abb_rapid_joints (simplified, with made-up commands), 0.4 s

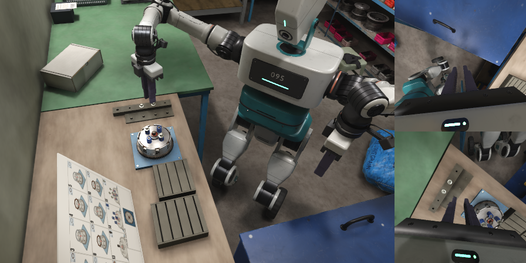R joints -26 105 42 111 -72 99 47, 369 -400 118, 1 1 -100, 27 96 1, 24. L joints 142 48 -117 102 -55 98 -51, 400 249 207, 0 0 -100, 99 -17 0, 20. Torso joints 280. Base. Camera 989 171 855, -58 -33 -74, -54 84 5
T_ROB_R: MoveAbsJ [-25.8,104.9,42.2,111.1,-71.7,98.5,47.0], v10, fine, tool0;
T_ROB_R: g_MoveTo 23.8;
T_ROB_L: MoveAbsJ [142.3,48.0,-116.7,102.2,-54.6,97.7,-51.2], v10, fine, tool0;
T_ROB_L: g_MoveTo 20.0;
Set_torso [280.4];
Set_base [0.0,0.0,0.0];

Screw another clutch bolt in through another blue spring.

T_ROB_R: MoveAbsJ [-21.2,85.4,41.0,120.1,-83.8,109.4,-5.4], v200, fine, tool0;
T_ROB_L: MoveAbsJ [142.3,48.0,-116.8,102.1,-54.7,97.8,-51.3], v10, fine, tool0;
Set_torso [279.5];
